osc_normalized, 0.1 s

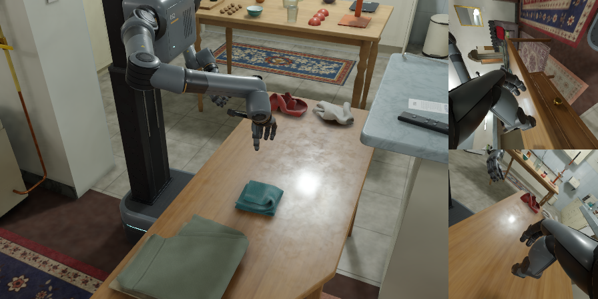R 530 -240 848, -2 1 -100, -1 100 1, 53, tips 16 12 124, 27 82 124, 6 82 124, -16 82 121. L 254 121 781, 77 -1 -64, 1 100 -1, 62, tips 17 -8 124, 27 -86 125, 6 -86 125, -16 -86 121. Base. Camera 886 -1414 1657, -32 76 -57, 93 38 -1

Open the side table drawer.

[0.009, -0.011, -0.007, -0.006, 0.001, 0.000, -0.12, 0.000, 0.000, 0.000, 0.000, 0.000, 0.000, 0.000, 0.000, 0.000, 0.000, 0.000, 0.000, 0.002, -0.003, -0.020, 0.002, -0.011, 0.000, -0.28, 0.000, 0.000, 0.000, 0.000, 0.000, 0.000, 0.000, 0.000, 0.000, 0.000, 0.008, 0.000, 0.000, 0.000, 0.000]
